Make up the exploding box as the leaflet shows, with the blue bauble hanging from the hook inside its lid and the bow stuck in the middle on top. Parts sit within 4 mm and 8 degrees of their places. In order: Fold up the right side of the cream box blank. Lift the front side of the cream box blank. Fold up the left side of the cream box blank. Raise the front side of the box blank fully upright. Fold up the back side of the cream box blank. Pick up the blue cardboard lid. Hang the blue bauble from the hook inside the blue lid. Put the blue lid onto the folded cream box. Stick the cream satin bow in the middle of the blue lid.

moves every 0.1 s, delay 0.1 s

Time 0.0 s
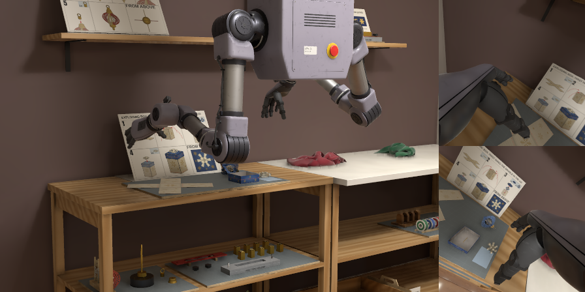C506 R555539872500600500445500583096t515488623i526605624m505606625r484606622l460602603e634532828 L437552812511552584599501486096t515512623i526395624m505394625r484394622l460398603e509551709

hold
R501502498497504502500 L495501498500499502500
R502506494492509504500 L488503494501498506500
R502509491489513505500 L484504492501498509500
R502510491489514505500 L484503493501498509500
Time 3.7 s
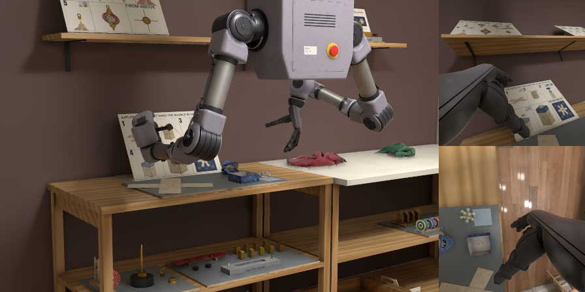C506 R557559854421561506559579483096t515488623i526605624m505606625r484606622l460602603e642535815 L444547817518549585534578448096t515512623i526395624m505394625r484394622l460398603e489546701

R500504497492517501500 L512503504498508505500
R500504497492517500500 L512503504498508505500
R500504497491517500500 L512503503498508505500
R500504497491517501500 L513504504498508505500
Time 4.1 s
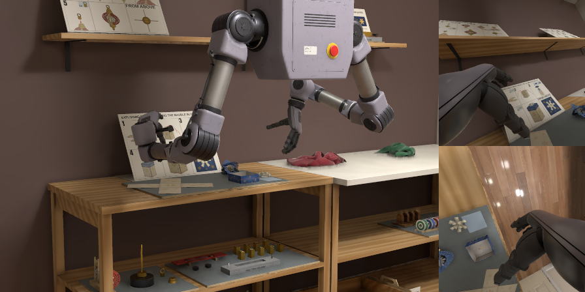C506 R557560853424562518551575459096t515488623i526605624m505606625r484606622l460602603e642536814 L449549819524553581521579442096t515512623i526395624m505394625r484394622l460398603e487546703

R500504496492517501500 L513504504498508505500
R500503495491517500500 L513504504498508505500
R500503496491516500500 L512505503498508505500
R499503497492516500500 L512505503497508505500
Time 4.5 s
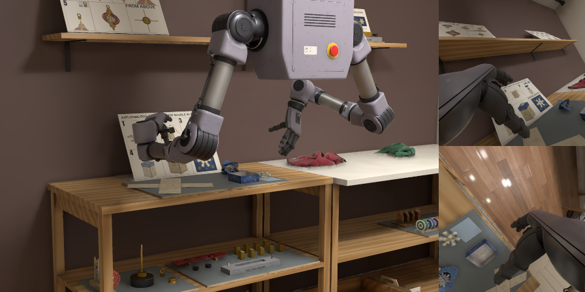C506 R557562852429565529537569437096t515488623i526605624m505606625r484606622l460602603e641537812 L455551820529558576508578438096t515512623i526395624m505394625r484394622l460398603e486546705

R499503496491517500500 L512505503497508504500
R499503495491517501500 L511505503497508504500
R499503495491517501500 L511505503497508505500
R499503495491517500500 L512505503497508505500
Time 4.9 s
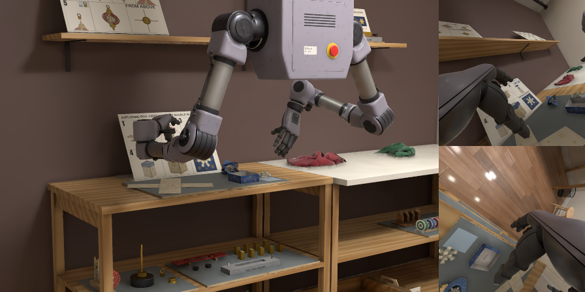C506 R557564851438569537519560422096t515488623i526605624m505606625r484606622l460602603e641538810 L460553822533563570495575434096t515512623i526395624m505394625r484394622l460398603e485546708

R499502496493512500500 L508504502498506504500
R499501498496505500500
R500500500499501500500 L501500500500501500500
R500500500
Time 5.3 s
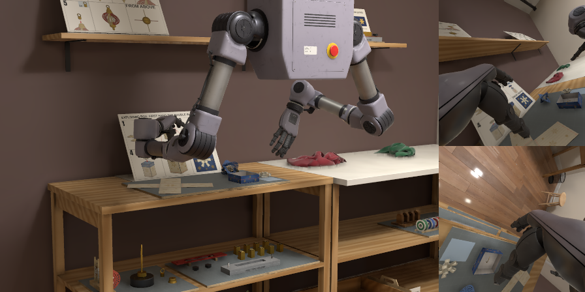C506 R557564849443572540507552415096t515488623i526605624m505606625r484606622l460602603e641538809 L463555822535566566487573433096t515512623i526395624m505394625r484394622l460398603e485546711

hold
R499501499498504500500 L503501501499502501500
R498501497494511500500 L507503502498506503500
R497502495491515500500 L509505502497507505500
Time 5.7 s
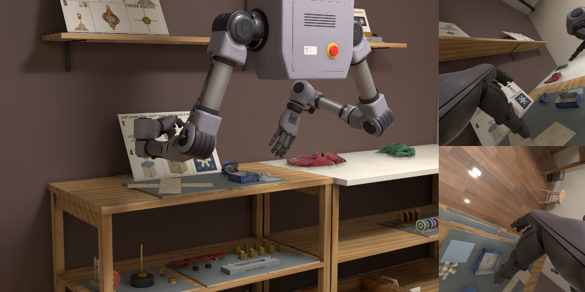C506 R557565849445573541503551414096t515488623i526605624m505606625r484606622l460602603e640539809 L464555822536567565484573433096t515512623i526395624m505394625r484394622l460398603e485546711

R497502494490516501500 L510506502497508505500
R497502494490516501500 L510505502497508505500
R496501494489517500500 L510505503496508505500
R495501494489516500500 L509505503496507505500
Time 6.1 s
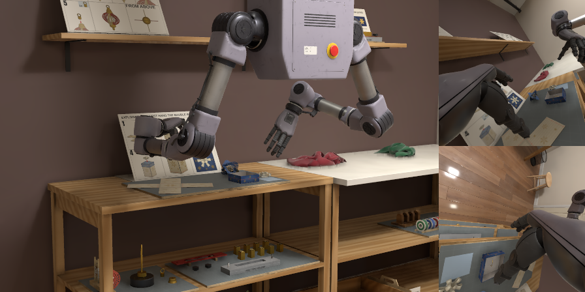C506 R556566846455579542480537409096t515488623i526605624m505606625r484606622l460602603e640540807 L469558823538573557471568432096t515512623i526395624m505394625r484394622l460398603e484546715

R495501494490515501500 L508504502496507505500
R496500494490516501500 L508504502496508505500
R495500494489516501500 L508504502497508505500
R494500494489515501500 L507504503497507505500
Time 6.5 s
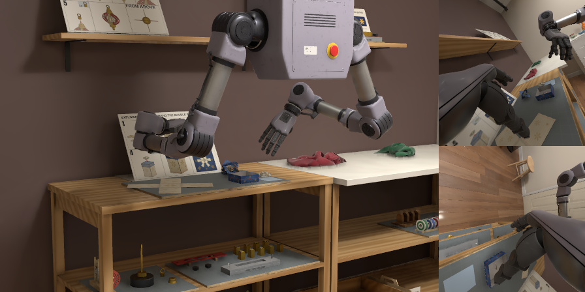C506 R554566844465585539458523412096t515488623i526605624m505606625r484606622l460602603e638541805 L473560824538579548458561433096t515512623i526395624m505394625r484394622l460398603e483546720

R494500494489515501500 L507504502496507505500
R494499494489515500500 L506503503496507505500
R493498494488515501500 L506503503496507505500
R492498494488515501500 L506502503496507505500
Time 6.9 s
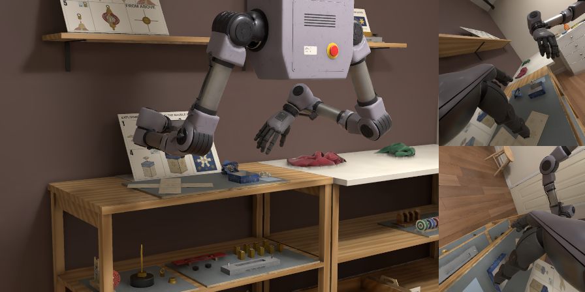C506 R552566841473591531439508421096t515488623i526605624m505606625r484606622l460602603e637542803 L475562825536584540447554435096t515512623i526395624m505394625r484394622l460398603e483546725

R492498494488515501500 L506502503495508506500
R492498495488515501500 L504501503495508506500
R492497495488514502500 L504500504496507505500
R491497494488515502500 L504500504496506505500
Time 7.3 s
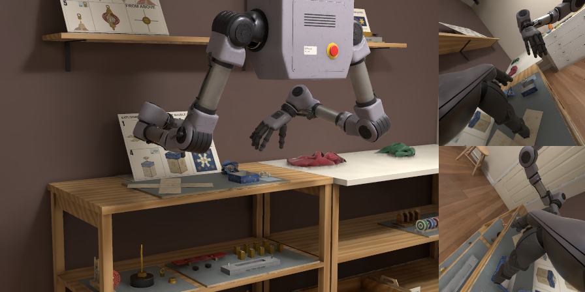C506 R548565838477595519422494437096t515488623i526605624m505606625r484606622l460602603e635543801 L477563826533590530435544438096t515512623i526395624m505394625r484394622l460398603e482545731

R491496495488515502500 L504500503496506506500
R490495495487514502500 L503498504496507506500
R490495496487513502500 L503497505496507506500
R489495497487514502500 L502497505496506506500
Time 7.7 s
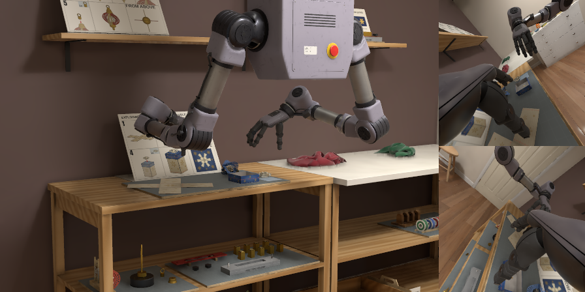C506 R544564835477597506411482458096t515488623i526605624m505606625r484606622l460602603e634544799 L479563827527594522426535442096t515512623i526395624m505394625r484394622l460398603e482544738

R490495496486514502500 L502496504495506506500
R492496497490510502500 L501497503496505504500
R497498499496504501500 L500498502
hold
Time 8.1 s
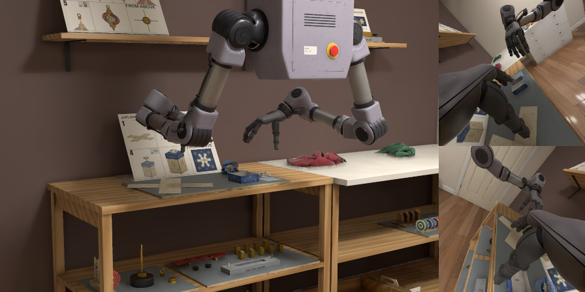C506 R540562834475597494406474477096t515488623i526605624m505606625r484606622l460602603e632545797 L479562828522597514420526447096t515512623i526395624m505394625r484394622l460398603e482542744

hold
hold
hold
B501503498
B502510494
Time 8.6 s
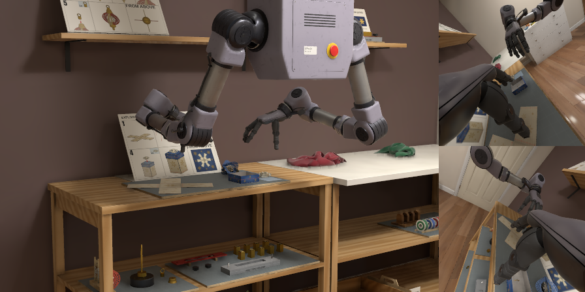C506 R541562833475597494406474477096t515488623i526605624m505606625r484606622l460602603e632545797 L479562828522596514420526447096t515512623i526395624m505394625r484394622l460398603e482542744

B505520489
B507530484
B510540479
R498500499 B512547474
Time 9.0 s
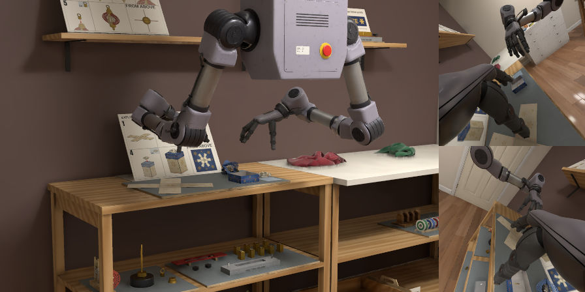C506 R536562831475597495406474480096t515488623i526605624m505606625r484606622l460602603e626545792 L475562828522596514418526449096t515512623i526395624m505394625r484394622l460398603e474542744

B514554470
B516560467
B517562466
B518566464
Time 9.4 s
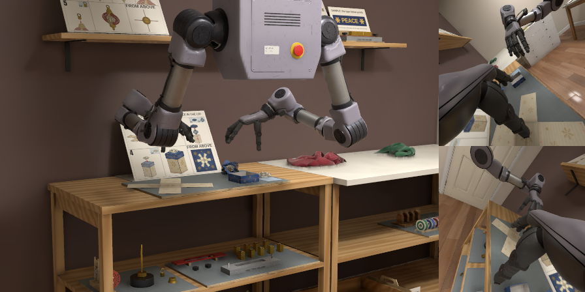C506 R521562826474597497404474488096t515488623i526605624m505606625r484606622l460602603e608545779 L460562828523597512414526456096t515512623i526395624m505394625r484394622l460398603e452542745

B518567463
B517563464
B516562465
B515557468
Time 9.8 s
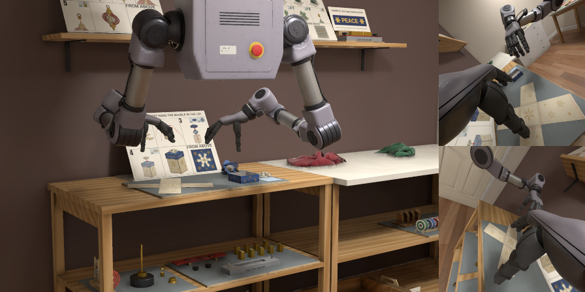C506 R502562821474597500403474499096t515488623i526605624m505606625r484606622l460602603e584545765 L442562830525597509410526466096t515512623i526395624m505394625r484394622l460398603e425542748

B513551472
B512545475
B510537479
B507528484
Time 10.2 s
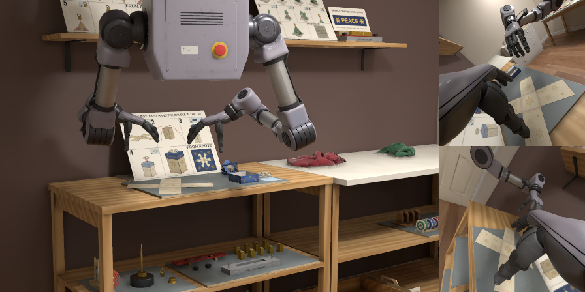C506 R487562819474597502404474507096t515488623i526605624m505606625r484606622l460602603e563545756 L427562833525597507407526474096t515512623i526395624m505394625r484394622l460398603e404542753

B504518490
B502509495
hold
hold
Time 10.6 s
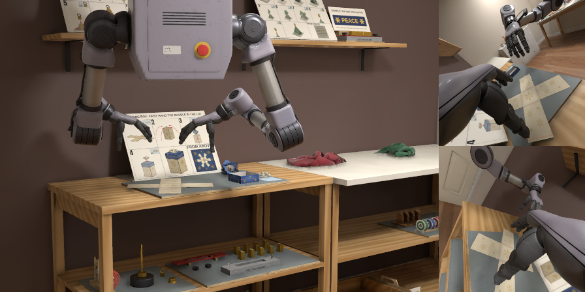C506 R481562818474597503404474510096t515488623i526605624m505606625r484606622l460602603e555545753 L422562835525597506406526477096t515512623i526395624m505394625r484394622l460398603e395542755

hold
hold
hold
hold
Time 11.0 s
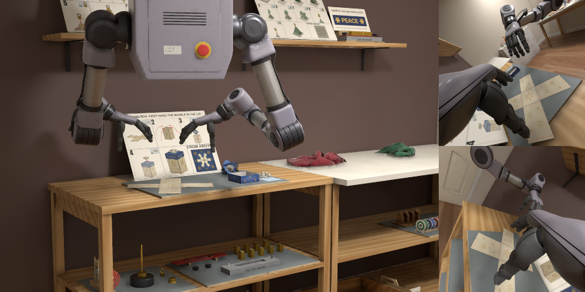C506 R481562819474597503404474510096t515488623i526605624m505606625r484606622l460602603e555545753 L422562835526596506406526477096t515512623i526395624m505394625r484394622l460398603e396542755

R500502500 L500502500
R500507500e500507500 L500507500e500507500
R500515500e500516500 L500515500e500516500
R500518500e500520501 L500518500e500520500
R500515500e500516501 L500515500e500516500
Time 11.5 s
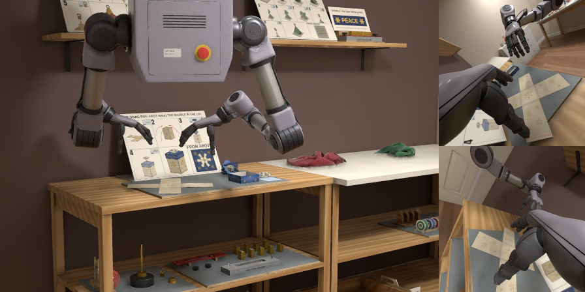C506 R481565819474597503404474510096t515488623i526605624m505606625r484606622l460602603e555548753 L422565835526596506406526477096t515512623i526395624m505394625r484394622l460398603e396545755

R500508500e500509500 L500508500e500509500
L500502500
hold
hold
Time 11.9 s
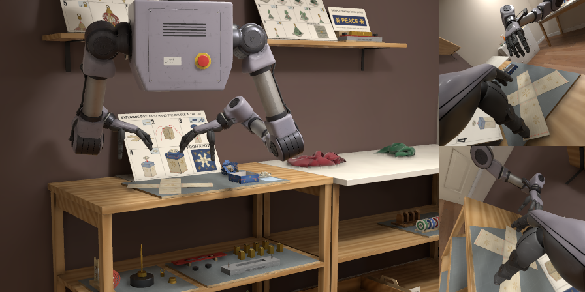C506 R481569818474597503404474510096t515488623i526605624m505606625r484606622l460602603e555553753 L422569835526596506406526477096t515512623i526395624m505394625r484394622l460398603e396550755

hold
Lt502499500i500499499
Lt527482502i501494497m500494499r500498500
Lt554452492i502477488m500480496r499489496l499497498
Lt557424473i503470481m500466487r498475488l498492494
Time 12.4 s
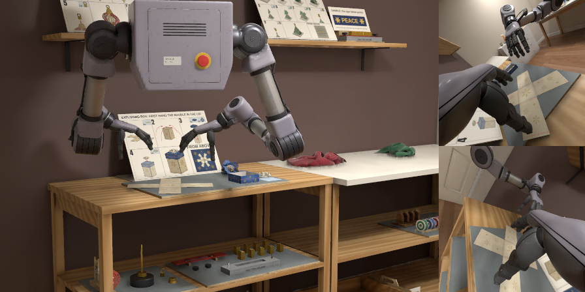C506 R481569818474597503404474510096t515488623i526605624m505606625r484606622l460602603e555553753 L422569835526596506406526477096t530504625i526391623m505390625r484392622l460398603e396550755

Lt526411455i503473480m500466484r497471483l496484487
Lt490427458m500477485l496484486
Lm500489491r499490491l497487488
Lt485485492m500495495r499495495l499495494
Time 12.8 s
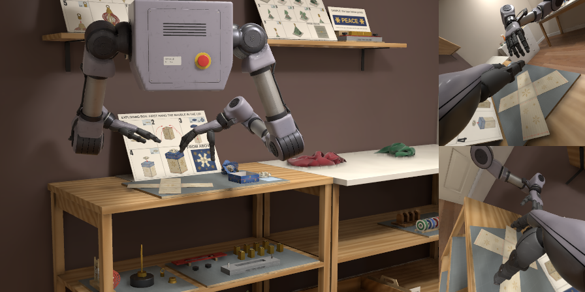C506 R481569818474597503404474510096t515488623i526605624m505606625r484606622l460602603e555553753 L422569835526596506406526477035t569407579i530361602m505353608r481363605l457384592e396550755

Lt493499504i499506505m500515511r500502502l500498498
Lt493509512i498516513m500569519r504537518l504516512
Lt486516516i498521516m500605486r508587506l512557515
Lt477517513i497523514m500589450r508597462l517581485
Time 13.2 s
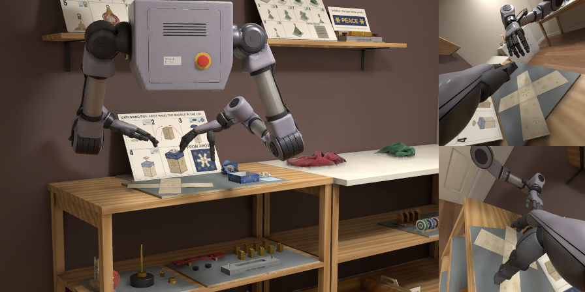C506 R481569818474597503404474510096t515488623i526605624m505606625r484606622l460602603e555553753 L422569835526596506406526477007t556404584i529370610m505394626r483381616l458389596e396550755

Lt481514508m500542441r505564441l513564455
Lt488506501i499509504r501520454l505529455
Lt495505501
Lm500500496r500499494l500500494
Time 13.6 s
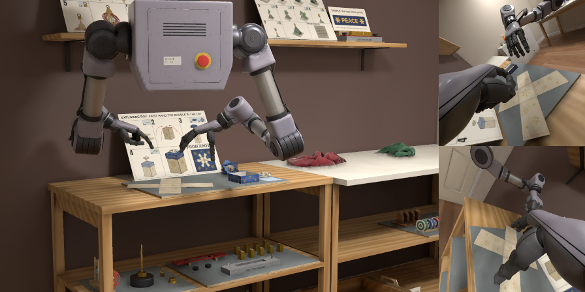C506 R481569818474597503404474510096t515488623i526605624m505606625r484606622l460602603e555553753 L422569835526596506406526477000t534419593i527389621m505460566r489464564l473465560e396550755

Lt499502501r500498495l500499496
Rm500487500r500495501 Lt499501501
Rm500461491r502472499l503485506
Rm500443468r505441477l510454501
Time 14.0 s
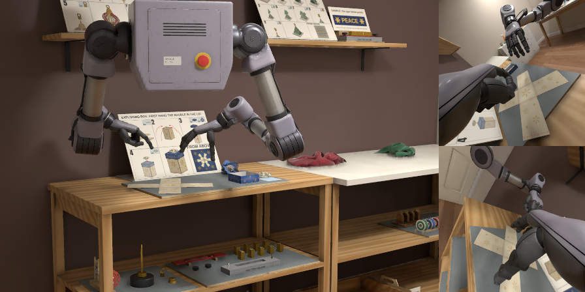C506 R481569818474597503404474510096t515488623i526605624m505599625r484603622l460602603e555553753 L422569835526596506406526477000t533422594i526390621m505460564r489462559l473464555e396550755

Ri500499500m500453453r504441451l513438477
Rm500476459r502466451l509453453
Rr500491467
hold
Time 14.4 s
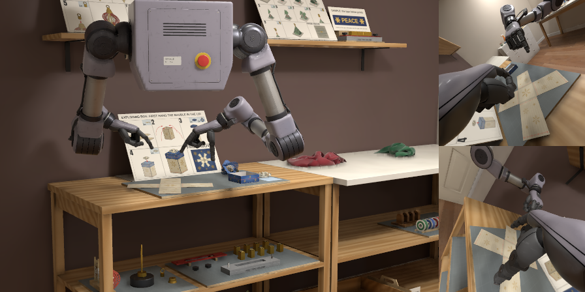C506 R481569818474597503404474510071t515488623i526604625m505544578r489540574l473536573e555553753 L422569835526596506406526477000t532422594i526390621m505460564r489462559l473464555e396550755

Rr500500495l500500494
R498502508500499499500t500502501i499493501l500501496 L502505501
R493505527500498498500t500506501i499490501 L508516504500501498500
R488508543500497496500t500509501i499488501r500500499 L513525508501502496500
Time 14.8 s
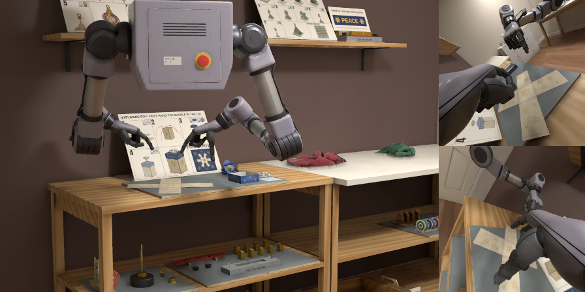C506 R481570821475597503404475510068t515488623i525600625m505543575r489540567l473537560e554553754 L423571835526596506406527477000t532422594i526390621m505460564r489462559l473464555e396550755

R486510548500496495500t500511501i499489497 L515527509501503496500
R485512547500496495500t500511501i499489493 L514528508501503496500
R485513546500496495500i499490488 L514529507501502496500
R484514545500496495500t500504497i500491487 L513529507502502497500
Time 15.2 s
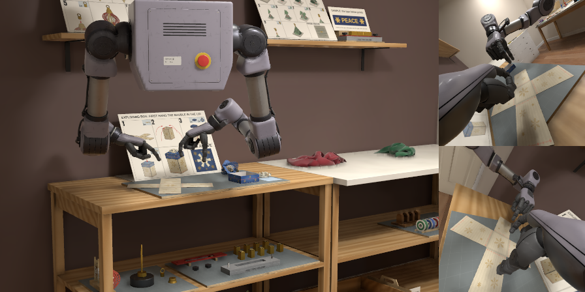C506 R475575842481598501402481504047t515502625i524584621m505543575r489540566l473538559e539554772 L430583839532594505407533482000t532422594i526390621m505460564r489462559l473464555e401550758

R484517544500496495500t500506492i500497493 L513529507501502497500
R483520543501496495500t500509488i500497496 L512530506501502497500
R481523541501497495500t500510486 L510530506501501498500
R480528537501497495500t500509497i499494498m500500499 L507528504501501499500
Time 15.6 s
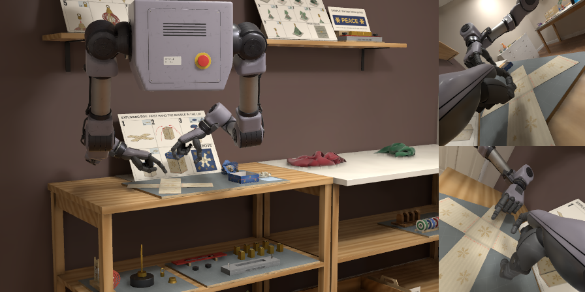C506 R468583861488599499401488497034t515511616i524578611m505543575r489540566l473538559e526548790 L435596842537593506408537485000t532422594i526390621m505460564r489462559l473464555e404548762

R479532531501497495500t500497503i500500499m500500499 L504519502
R482530522501498496500t500500497i500501500m500501500 L502511500500500500500
R490517510t500500494m500500501 L501505500
hold
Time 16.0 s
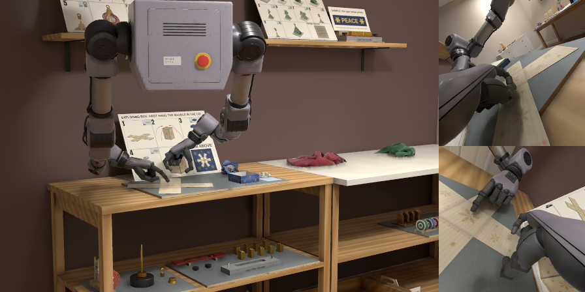C506 R459595872495600498400494493031t515514613i524577610m505544574r489540566l473538559e515537805 L437604843538592506409538486000t532422594i526390621m505460564r489462559l473464555e404546766

hold
R501500500501500500500
L499500500
hold
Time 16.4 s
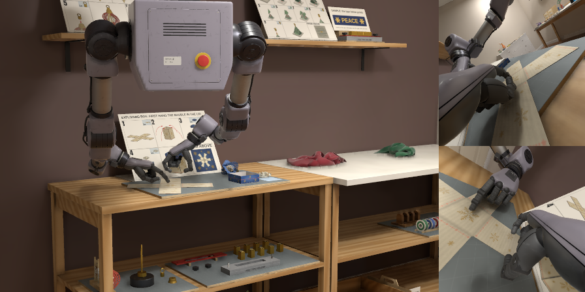C506 R459596872495600500400495493029t515516608i524577610m505543575r489540566l473538559e514536805 L437604843538592506409538486000t532422594i526390621m505460564r489462559l473464555e404546766

R500503500 L500501500
R499510500 L500505500
R497514500 L500508500
R497514500 L500509500
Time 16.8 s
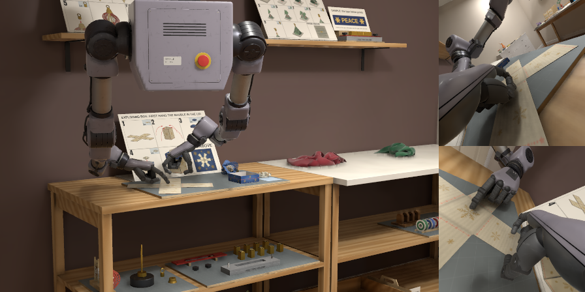C506 R459598872495600500400495493029t515516608i524577610m505543575r489540566l473538559e514536806 L437606843538592506409538486000t532422594i526390621m505460564r489462559l473464555e404546766

R497511500 L500509500
R498508500 L500509500
R499506500 L500509499
R500504500 L501508499t500503503
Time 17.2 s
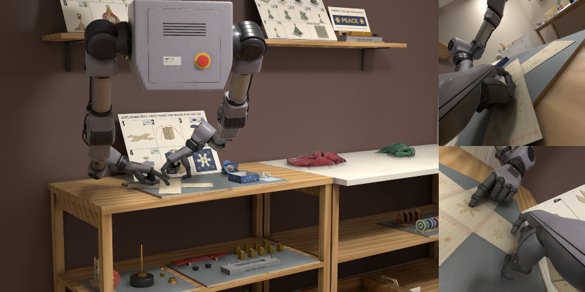C506 R458603872495600500400495493029t515516608i524577610m505543575r489540566l473538559e513534807 L436608843539592506409539486000t532419591i527386620m505460564r489462559l473464555e404544768

R500503500
Lt500505505
Lt500505506i499505502
R501501499 Lt500506507i499506503
Lt500507508
R500501499 Li499507503
